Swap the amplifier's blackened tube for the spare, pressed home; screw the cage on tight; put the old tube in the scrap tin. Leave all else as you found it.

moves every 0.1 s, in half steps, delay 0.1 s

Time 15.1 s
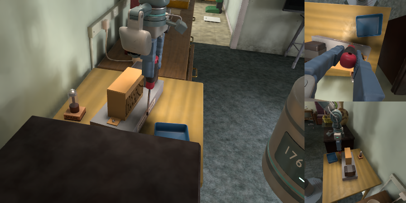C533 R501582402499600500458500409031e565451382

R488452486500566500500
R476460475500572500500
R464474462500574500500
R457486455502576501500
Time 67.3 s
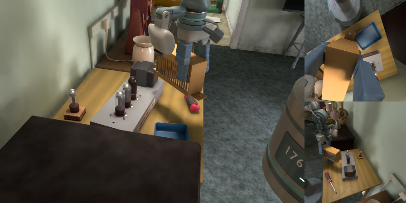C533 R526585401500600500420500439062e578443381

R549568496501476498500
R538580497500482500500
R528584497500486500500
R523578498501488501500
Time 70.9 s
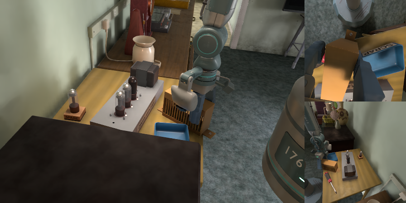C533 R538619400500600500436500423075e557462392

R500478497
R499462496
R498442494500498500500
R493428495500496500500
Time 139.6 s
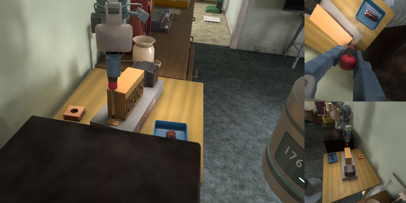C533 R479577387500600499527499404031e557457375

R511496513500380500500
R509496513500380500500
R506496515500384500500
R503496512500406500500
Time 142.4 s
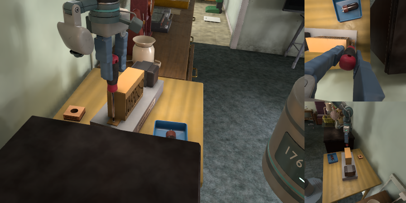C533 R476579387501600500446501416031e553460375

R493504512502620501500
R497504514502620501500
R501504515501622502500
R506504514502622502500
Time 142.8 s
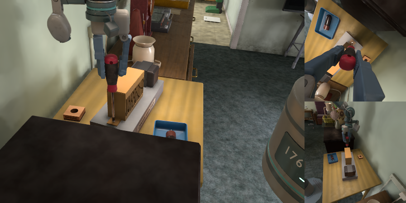C533 R473579390501600499400501498031e551462377

R507504513502620502500
R509504511503620501500
R512504509501618502500
R515504507502612501500
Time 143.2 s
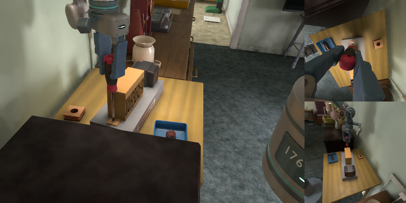C533 R474579393501600500434501575031e552462378

R511498504502580501500
R506492500501542503500
R502486498500502502500
R498482498500468502500
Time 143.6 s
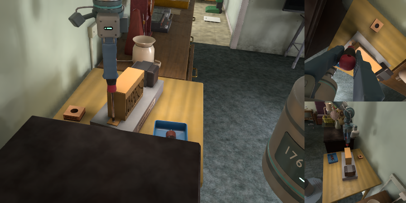C533 R476579394501600500487500599031e553461378

R497486495500430502500
R494492492500402500500
R492496488498388499500
R493496486497382501500
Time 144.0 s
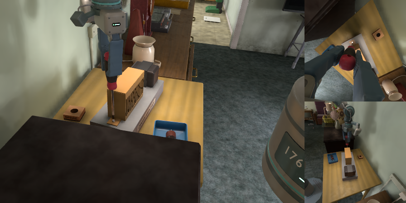C533 R475577393500600500445500583031e554460378

R499496484499380501500
R504496483498382501500
R505496483498382501500
R506496485498380500500
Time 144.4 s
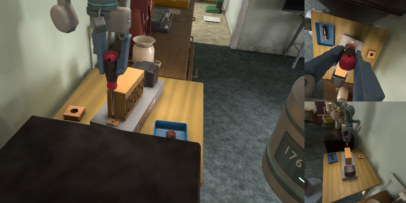C533 R474577390500600500401500512031e553460376

R511496487500380500500
R515496488500382500500
R515496490498382499500
R517496494499380499500
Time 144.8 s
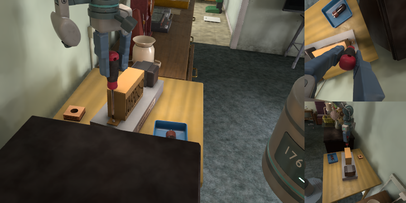C533 R475577388500600500427500431031e554459375

R518496498498380501500
R519496499498380501500
R519496503500380500500
R516498507500380500500
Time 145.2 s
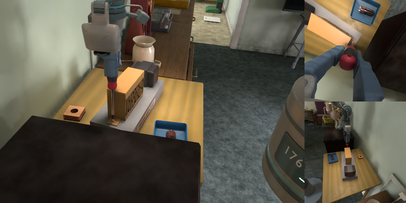C533 R478577387500600499495499400031e556457375

R514498508500380500500
R512496511500382500500
R509496514500382500500
R506496515500384500500
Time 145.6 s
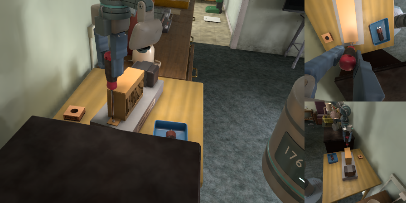C533 R480577389500600500581500441031e557456376

R503496512500404500500
R502496508502430500500
R502496502502462500500
hold
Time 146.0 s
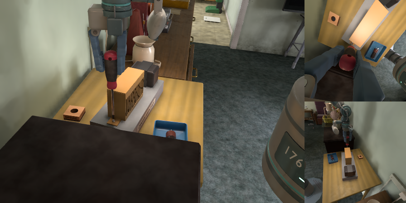C533 R481577392500600500600500502031e557457377

R502496498500498502500
hold
hold
R504500499
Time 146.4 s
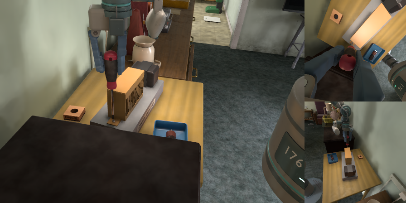C533 R481577392500600500599500513031e557456377

R502502498
R502508498
R502510498500506500500
R504510497500530500500
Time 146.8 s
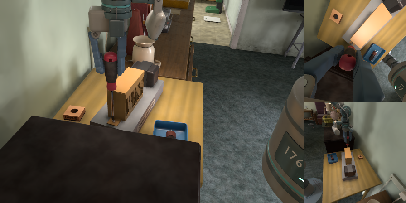C533 R481578392500600500599500513031e557457377

R503506492500560502500
R500506488500590502500
R499506484500610500500
R496506485500620500500
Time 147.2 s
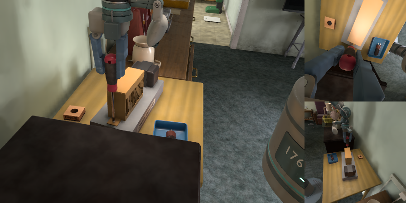C533 R481579390500600500596500473031e556457376

R493506486501620502500
R491506489500620503500
R489506492500620503500
R489506495501620503500
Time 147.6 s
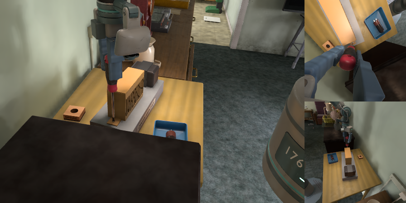C533 R479579388501600500542500409031e555458375

R488506498502620502500
R488506500502622502500
R488506503501622504500
R490506507502620504500
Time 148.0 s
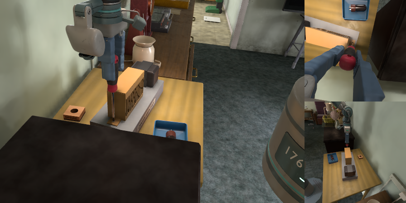C533 R477579387501600500467500406031e553460375

R490506510501620502500
R493506512502620501500
R497506514501620503500
R503504513503622503500
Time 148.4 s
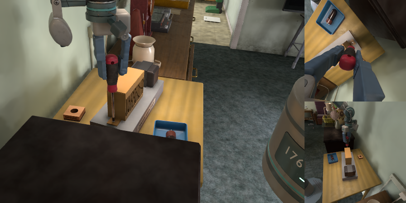C533 R473579389502600499403501476031e551462376

R504506514502622502500
R507506513502620502500
R510506513501620502500
R514504509502620503500
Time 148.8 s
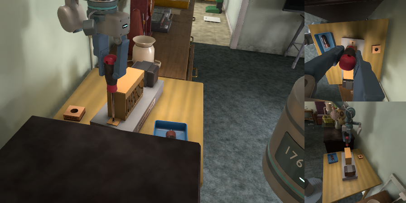C533 R474579392501600499419501559031e551462378

R515504508502612501500
R510500503502580501500
R506494502500542500500
R502488498500502502500
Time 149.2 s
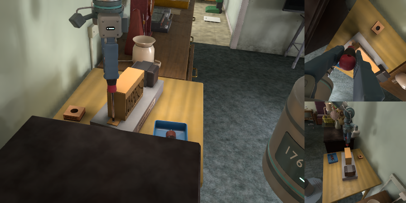C533 R476579394501600500481500598031e553461378

R500482498500470502500
R497484493500432502500
R492490490500402502500
R492496488499386502500
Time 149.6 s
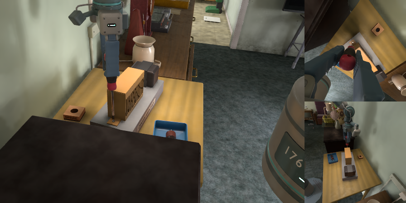C533 R475577394500600500471500596031e554460378

R494496487499382502500
R499496484499382501500
R501496483498382501500
R505496483500380500500
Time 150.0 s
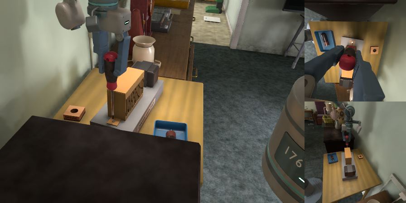C533 R473577391500600500406500533031e553460377

R506496485500380500500
R511496487498380500500
R514496488498380499500
R517496491498382499500
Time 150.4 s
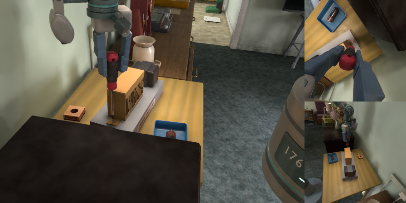C533 R474577388500600500414500449031e553460375

R517498494500382500500
R517498496500380500500
R519496499500380500500
R519496503498380500500
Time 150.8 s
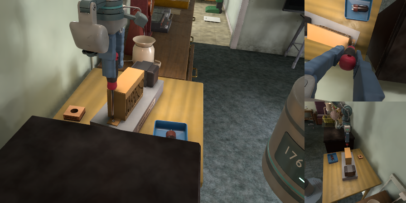C533 R477577387500600500485500401031e555458375

R516496507498380500500
R514498510500380500500
R512496511500380500500
R509496514500380500500
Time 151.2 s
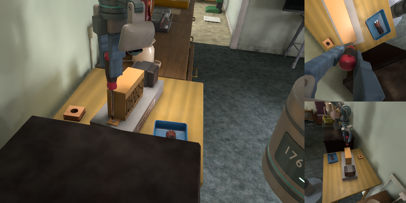C533 R480577388500600499558499418031e557457375

R506496515500386500500
R503496512500406500500
R502496508500430502500
R502496502502462502500
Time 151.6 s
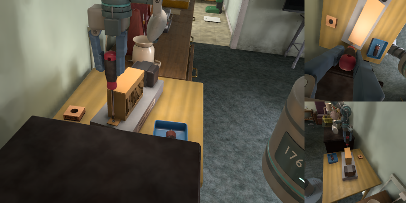C533 R481577391501600499600499496031e557457377

hold
R502496498500498500500
hold
hold
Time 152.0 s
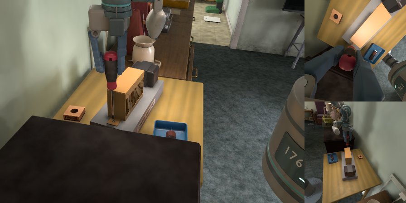C533 R481577392500600500599500513031e557457377

R504500499
R504502499
R504506499
R504510499500504500500
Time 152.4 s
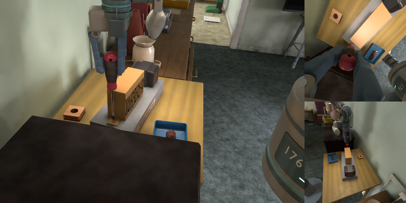C533 R481578392500600500599500513031e557457377

R504510497500526500500
R505506493500554502500
R503506488500584500500
R499506486500604500500
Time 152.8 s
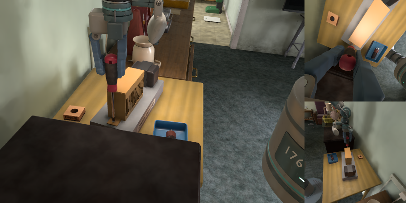C533 R481579391500600500600500494031e556457377

R496506484500614500500
R496506486501616502500
R494506489501616502500
R491506492499616502500
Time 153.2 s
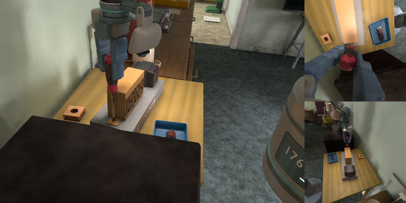C533 R480579388500600500566500425031e556458375

R489506494499616502500
R489506497502614501500
R490506499502606502500
R492506501500600502500
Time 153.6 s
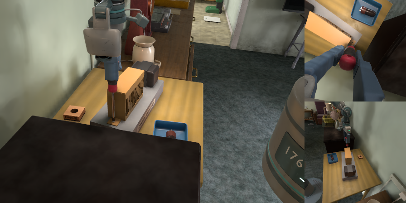C533 R478579387500600499498499400031e554459375

R493506504501596502500
R494506506501592502500
R495506507501592502500
R496506507501592501500
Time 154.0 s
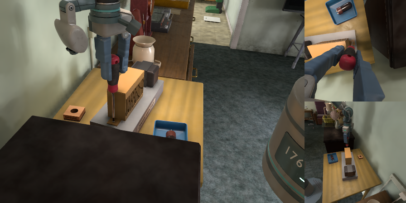C533 R475579388500600499426500432031e553460376

R496506509502592501500
R500506511502592501500
R501506511502594500500
R503506510502594500500
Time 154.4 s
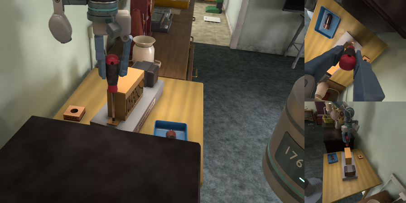C533 R474579389500600499401500483031e552461376

R505506512502594502500
R507506511500590502500
R508506508501570502500
R507506503500548500500
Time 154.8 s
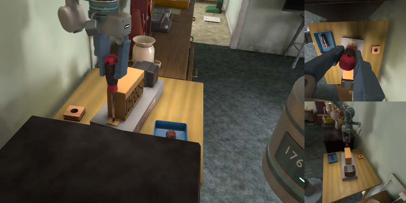C533 R474579392500600499416500554031e552461378

R506506501502538499500
R506506500500536500500
R507506501501536501500
R507506501501536501500
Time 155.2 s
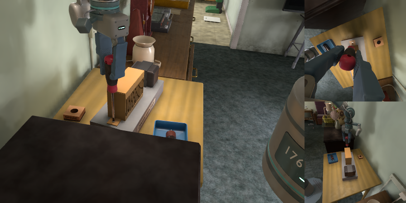C533 R474579393500600500434500575031e552461378

R506506502500536500500
R506506502500536500500
R501496498500492500500
hold
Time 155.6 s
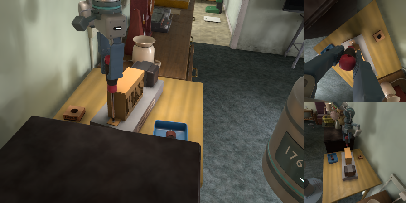C533 R475579394500600500452500587031e553461378

hold
hold
hold
R504494498
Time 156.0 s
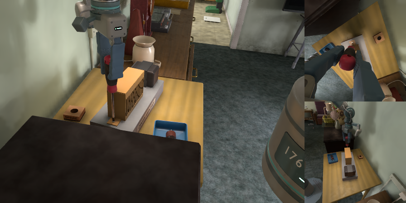C533 R475579393500600500444500583031e553461378

R504492498502496501500
R504490498502492501500
R503488499500492500500
R501488498500492500500
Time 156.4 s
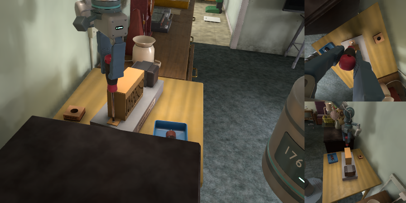C533 R475579393500600500442499582031e553460378

R501490498
hold
hold
hold
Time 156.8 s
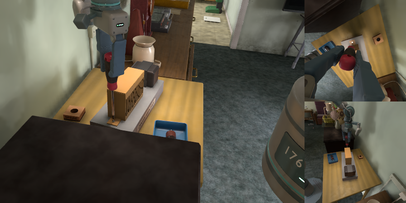C533 R475577393500600500439499579031e554460377

R504492498
R508488496
R516478492499498502500
R524468488
R530450488498498499500
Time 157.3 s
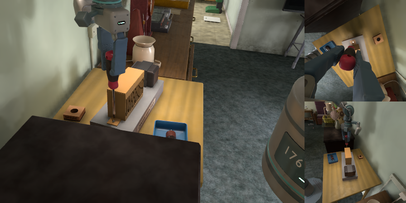C533 R475576393500600500439499579031e555458377

R533438490500498497500
R530424501501496498500
R530420511502492497500
R534434528504484495500
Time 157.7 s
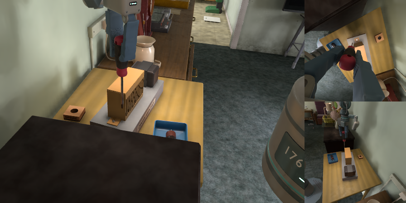C533 R482563391500600500437500578031e564451375

R541460542505478494500
R553496558508472491500
R558522569508466491500
R563540572512464492500
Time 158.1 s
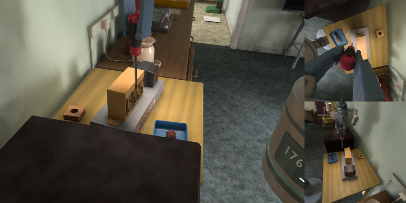C533 R490555400503600504426500567031e570447377

R564546574512464493500
R565548574513462494500
R565548575512462493500
R565548577513462496500
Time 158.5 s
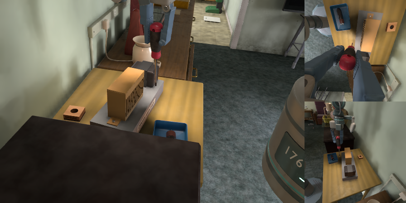C533 R501564414506599512412499548031e573446381

R564548577514464497500
R563548576514464497500
R561548575515462496500
R561548576516462497500
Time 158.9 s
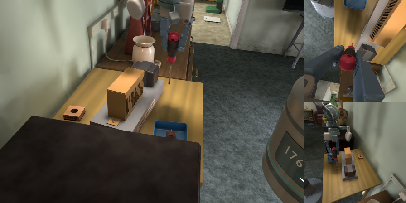C533 R514575430504597523402499522031e575446387

R561548574514464500500
R553546566512468501500
R543544553510474500506
R530540532508482501500
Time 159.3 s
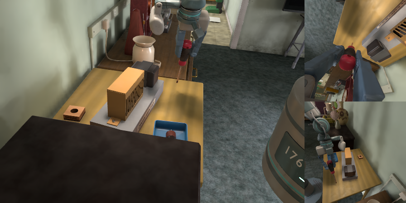C533 R527587448496594534400499492031e576448396

R518534518504490501500
R509522507
R504512503502500500500
hold
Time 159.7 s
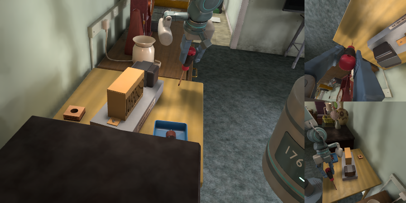C533 R532595453493593536402500482031e574452401

hold
hold
R503504492496500499500
R505510483492500499500
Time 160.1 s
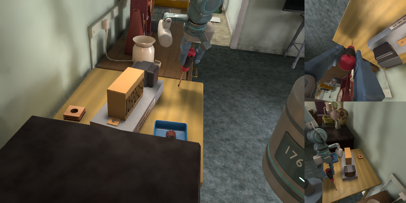C533 R531595454493593537402500483031e574452402

R510520467482500497500
R514532456470500495500
R515542450465500494500
R511546447463500493500
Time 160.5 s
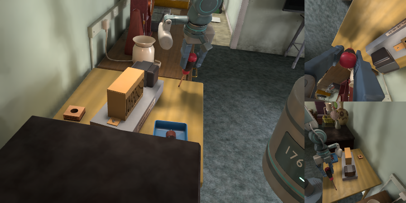C533 R532598448495596527402500483032e573453402

R509546447465500494500
R509546451470500497500
R510550455480500499500
R508550463488500500500
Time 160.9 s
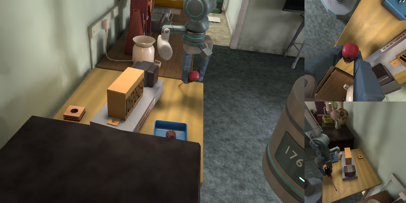C533 R534608438500600506401501483032e569459407

R507548469
R506544475
R505538483
R504532489
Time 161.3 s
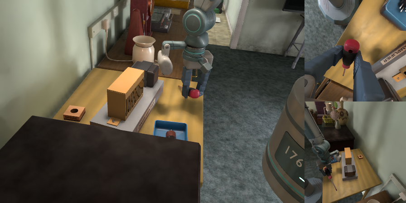C533 R535618432500600501401500483032e563465410

R506528491
R503524492
R503524494
R503522496
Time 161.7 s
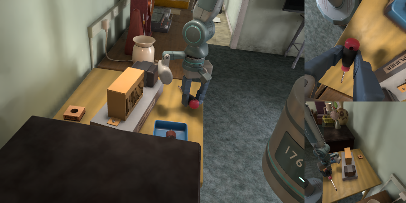C533 R536625430500600501402500483032e560470412

R503518496
R503510496
R503504496
R503500496496500499500
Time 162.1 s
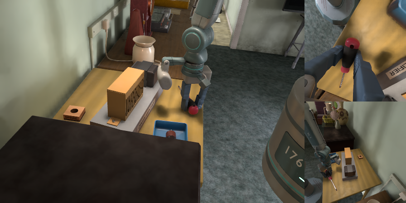C533 R536629430500600502401500483031e558473413

hold
hold
R502500498498500500516
hold
